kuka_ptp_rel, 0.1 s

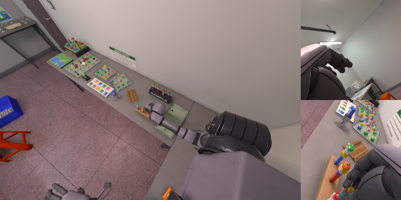R joints -13 9 104 -3 -56 20, 408 -344 162, 0 0 -100, 97 -25 0, 7, tips 15 36 124, 21 57 125, 5 59 125, -12 43 56, -28 40 51. L joints -26 8 136 136 31 -134, 443 257 384, 75 26 -61, -59 -17 -79, 96, tips 15 12 123, 26 -105 124, 5 -106 125, -16 -106 122, -40 -102 103. Torso joints 666. Base. Camera 197 -56 983, 28 -42 -87, -83 -55 0

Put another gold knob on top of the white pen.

R: PTP_REL {A1 1.96, A2 -2.91, A3 -2.75, A4 -8.54, A5 -4.20, A6 12.16}
R: GRIP(0.0)
L: PTP_REL {A1 -0.07, A2 -0.01, A3 0.02, A4 -0.03, A5 -0.02, A6 0.02}
